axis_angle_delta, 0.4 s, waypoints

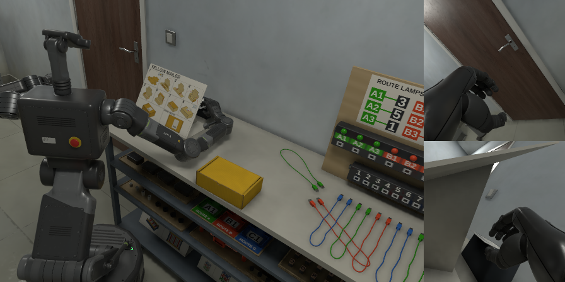R 515 -535 935, 75 43 -50, 43 26 86, 21, tips 15 31 123, 21 66 125, 4 68 125, -13 69 122, -28 71 109. L 518 240 1002, 56 -12 -82, -80 17 -57, 42, tips 15 -19 124, 21 -75 125, 4 -75 125, -12 -76 122, -28 -78 109. Base. Camera -1155 -569 1805, 84 -1 -54, 3 -100 7

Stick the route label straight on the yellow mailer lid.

right position: 3.3 2.0 -0.5; rotation: 0.59 -0.80 -0.02 2.2; gripper: 2.6; thumb: 0.0 -0.4 0.1; index: 0.0 0.1 0.1; middle: 0.0 0.0 0.1; ring: 0.0 -0.1 0.0; little: 0.0 0.0 0.0
left position: 0.0 0.0 0.0; gripper: 4.2; thumb: 0.0 0.0 0.0; index: 0.0 -0.1 0.0; middle: 0.0 0.0 0.0; ring: 0.0 0.0 0.0; little: 0.0 0.1 0.0
base: 0.0 0.0 0.0
